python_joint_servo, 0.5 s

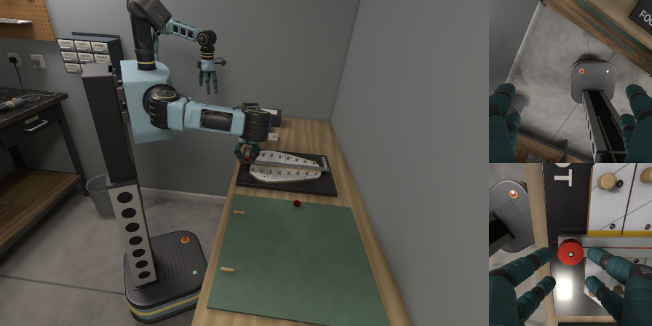R joints 86 35 -102 107 -96 82 -78, 416 -110 61, -4 -7 -100, 87 -49 0, 35, tips 18 -26 131, 19 25 131, -19 25 131, -19 -25 131. L joints -10 128 32 128 -49 80 -41, 342 229 293, 0 0 -100, 0 -100 0, 112, tips 19 66 131, 19 -66 131, -19 -66 131, -19 66 131. Torso joints 745. Base. Camera -20 -1023 678, 36 77 -54, 92 -39 5
right.servo_j([1.508, 0.606, -1.784, 1.864, -1.680, 1.430, -1.359])
right.gripper.move(0.035)
right.move_thumb(0.018, -0.026, 0.131)
right.move_index(0.019, 0.025, 0.131)
right.move_middle(-0.019, 0.025, 0.131)
right.move_ring(-0.019, -0.025, 0.131)
left.servo_j([-0.169, 2.236, 0.553, 2.241, -0.863, 1.398, -0.715])
left.gripper.move(0.112)
left.move_thumb(0.019, 0.066, 0.131)
left.move_index(0.019, -0.066, 0.131)
left.move_middle(-0.019, -0.066, 0.131)
left.move_ring(-0.019, 0.066, 0.131)
torso.move(0.745)
base.move(0.000, 0.000, 0.000)

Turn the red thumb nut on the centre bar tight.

right.servo_j([1.540, 0.600, -1.821, 1.865, -1.739, 1.379, -2.391])
right.move_index(0.019, 0.026, 0.131)
right.move_middle(-0.019, 0.024, 0.131)
